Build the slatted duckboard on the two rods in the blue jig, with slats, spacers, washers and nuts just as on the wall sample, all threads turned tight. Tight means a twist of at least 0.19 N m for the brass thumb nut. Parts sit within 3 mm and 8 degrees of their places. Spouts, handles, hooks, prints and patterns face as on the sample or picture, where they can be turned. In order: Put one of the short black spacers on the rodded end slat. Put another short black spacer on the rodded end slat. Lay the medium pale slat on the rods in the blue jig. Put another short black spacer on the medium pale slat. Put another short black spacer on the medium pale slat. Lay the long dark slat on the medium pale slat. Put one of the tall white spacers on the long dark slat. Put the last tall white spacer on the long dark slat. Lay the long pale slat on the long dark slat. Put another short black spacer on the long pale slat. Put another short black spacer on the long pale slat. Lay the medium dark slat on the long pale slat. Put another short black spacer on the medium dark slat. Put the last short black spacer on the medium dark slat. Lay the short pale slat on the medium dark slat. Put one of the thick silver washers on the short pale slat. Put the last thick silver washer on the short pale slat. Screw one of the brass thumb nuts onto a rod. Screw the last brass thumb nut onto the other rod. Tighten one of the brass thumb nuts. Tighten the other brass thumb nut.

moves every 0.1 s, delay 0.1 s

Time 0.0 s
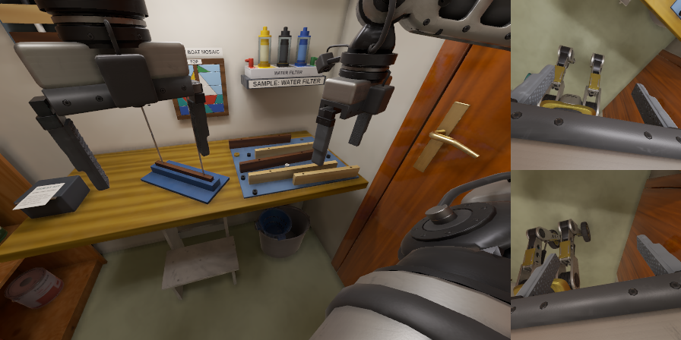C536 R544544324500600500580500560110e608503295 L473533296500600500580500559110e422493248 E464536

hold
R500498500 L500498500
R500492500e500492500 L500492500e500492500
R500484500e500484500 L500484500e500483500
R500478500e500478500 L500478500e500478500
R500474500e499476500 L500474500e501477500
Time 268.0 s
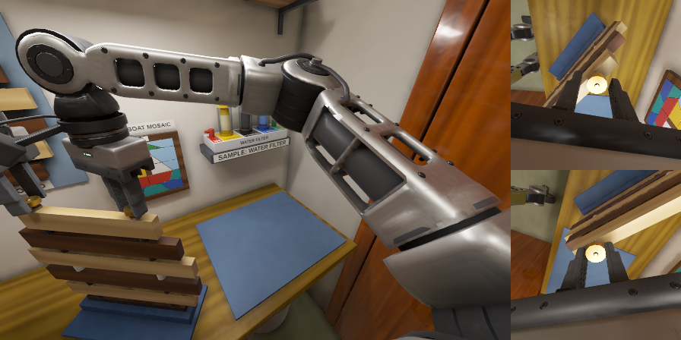C528 R451553308500600500407500536026e522507321 L401553313500600499459500591039e402508241 E468529

L500500500500500500461
hold
hold
hold
R500500501500501500500 L501500500500501500500
R500500501500518500500e501494497 L500500500500516499500
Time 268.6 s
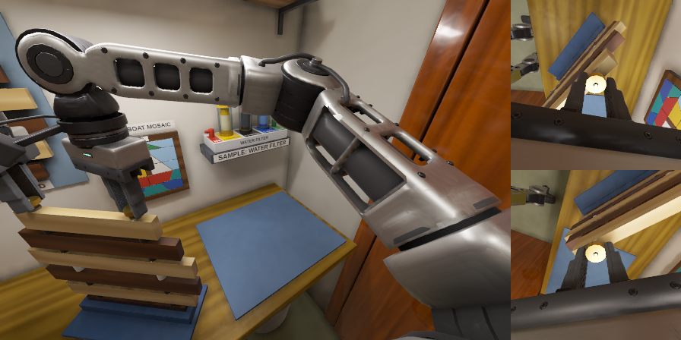C528 R451553308500600500407500537026e522507321 L401553313500600500460500592026e402508241 E468529

R500500500500539500500 L500500499500534499500
R500500500500550500500 L500500499500545500500
R500500500500552500500e501489495 L500500499500547500500
R500500501500553500500 L501500500500547500500
R500500500500553500500 L500500499500548500500
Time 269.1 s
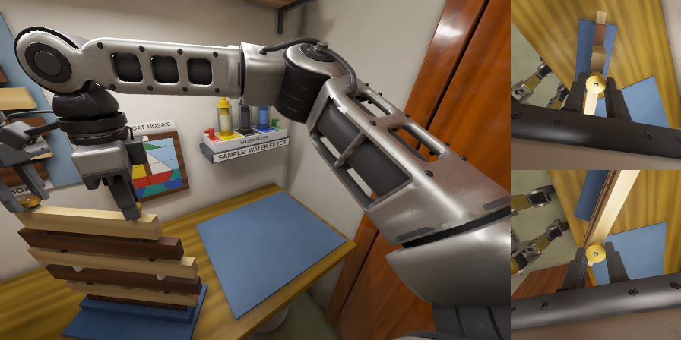C528 R451553308500600500467500594026e523502319 L401553313500600500534500594026e401510242 E468529

R500500500500553500500e501489494 L500500499500548500500e499500500
R500500500500553500500 L501500500500547500500
R500500500500553500500e501488493 L501500500500547500500
R500500501500552500500 L501500500500547500500
R500500500500552500500e500489492 L501500499500532500500
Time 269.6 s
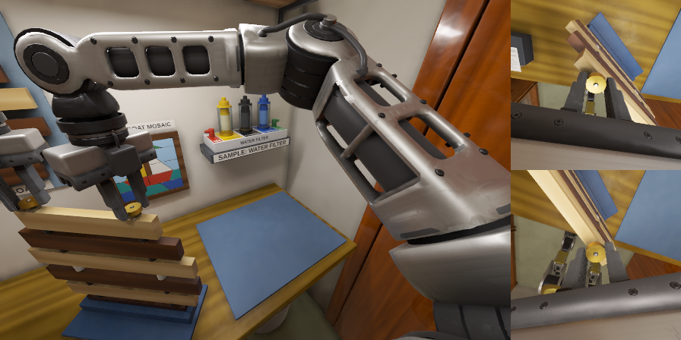C528 R451553308500600500560500580026e523496315 L401553313500600500594500534026e401512242 E468529

R500500500500553500500 L501500499500513499500
R500500500500553500500e500488490
R500500501500553500500 L501500500
R500500501500553500500e500487489
R500500501500553500500
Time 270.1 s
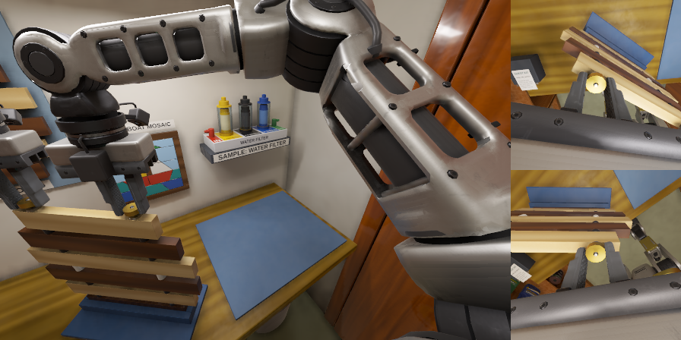C528 R451553308500600500600500495026e523490310 L401553313500600500597500522026e400512242 E468529

R500500500500553500500
R500500500500552500500e500495494
R500500500500552500500
R500500500500551500500
R500500500500535500500
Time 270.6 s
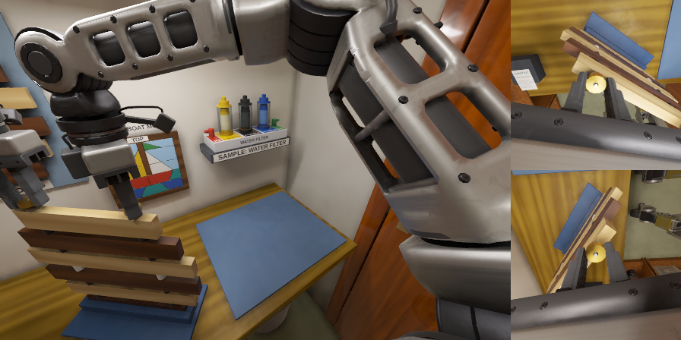C528 R451553308500600500552500415026e522486306 L401553313500600500597500522026e400512242 E468529

R500500500501515500500
hold
R500500500500500500500
R500500501500500500510 L501500500499500500510
R500500501500500500509 L501500500499500500509
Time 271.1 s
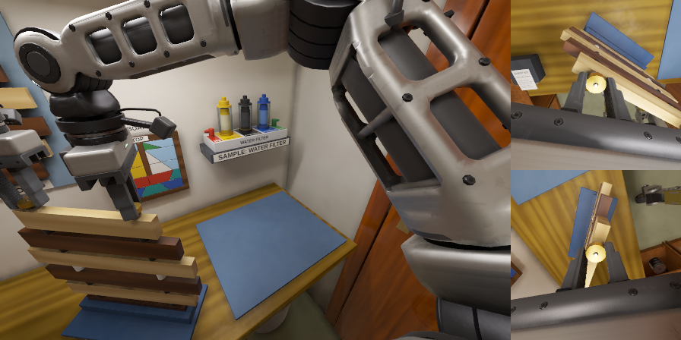C528 R451553308500600500540500409035e522485305 L401553313500600500598500522036e401512242 E468529

R501500500500498500500 L500500500500498500500
R500500499500481500500 L499500500500481500500
R500500499500459500500e502507509 L499500500500459500500
R500500501500447500500 L500500500500447500500
R500501501500445500500 L500500500500444500500
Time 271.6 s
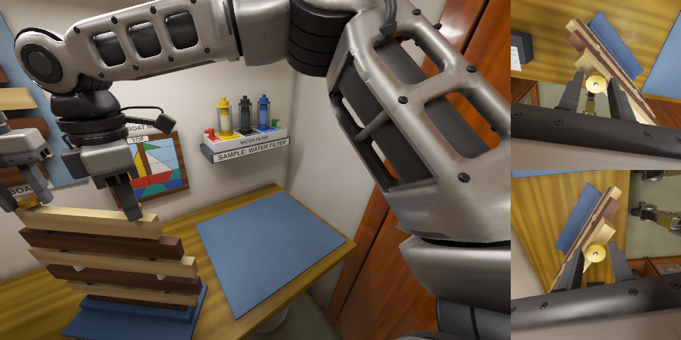C528 R451553308500600500579500439035e523488308 L401553313500600499575500566035e401511242 E468529

R500500500500445500500e501512511 L500500500500443500500
R500500500500444500500 L500500500500443500500e502493498
R500500499500444500500 L500500500500444500500
R500501500500445500500e500512509 L500499500500444500500
R500500501500445500500 L500500500500444500500
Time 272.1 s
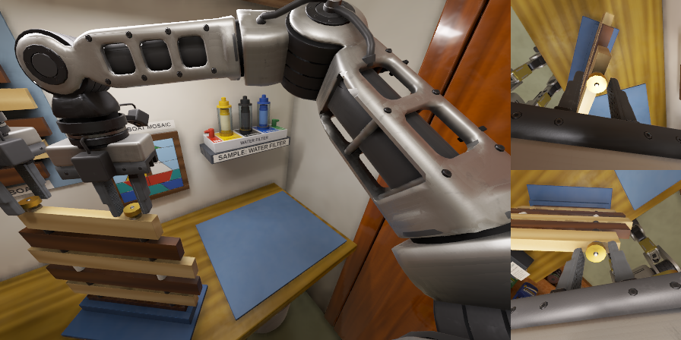C528 R451553308500600500593500537035e523495314 L401553313500600499480501598035e402509242 E468529

R500500500500444500500 L500500500500444500500
R500500500500444500500e499511507 L500500500500444500500
R500500500500444500500 L500500500500443500500
R500500500500444500500e499509505 L501500500500443501500
R500501500500445500500 L500500500500444501500
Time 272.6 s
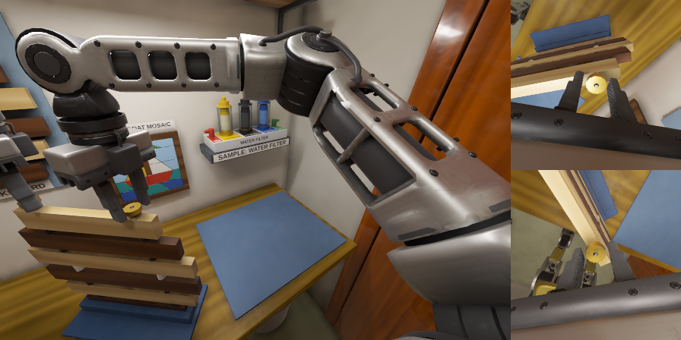C528 R451553308500600500515500599035e523501318 L401553313500600500405500532035e403506241 E468529

R500500500500445500500 L500500500500444500500e504492499
R500500500501444500500 L500500500500444500500
R500500500501444500500e497508503 L500500500500444500500
R500500499500444500500 L500500500500444500500
R500500499500444500500 L500500500500443500500
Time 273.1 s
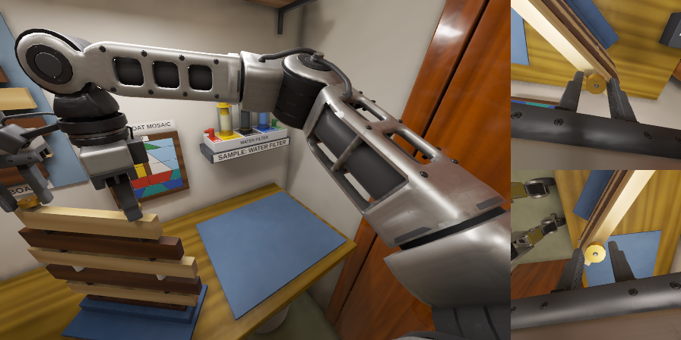C528 R451553308500600500423500564035e522507321 L401553313500600500425500434035e404503241 E468529

R500501500500444500500e499508503 L500500500500443500500
R500500501500445500500 L500499500500444500500
R500500500500445500500 L500499500500444500500e506491500
R500500500500444500500 L500500500500444500500
R500500500500444500500e498506502 L500500500500444500500e502497500
